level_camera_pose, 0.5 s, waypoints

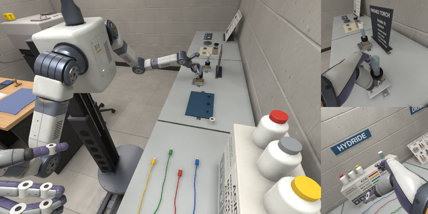R -191 240 135, 86 35 37, 46 -21 -86, 96, tips 15 -12 123, 21 106 124, 4 106 125, -13 107 122, -28 104 102. L 269 593 1063, 45 86 -23, -45 0 -89, 50, tips 15 -14 124, 23 -79 125, 7 -79 125, -10 -40 66, -21 -39 59. Base. Camera 1513, -4 65 76, 100 6 0
R452560284586535537546479414096t500500500i500500500m500500500r500500500l500500500 L567648516545586477455500411050t500500500i500500500m500500500r500500500l500500500 B500500500

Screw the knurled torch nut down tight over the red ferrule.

L567649515546587519538500407049
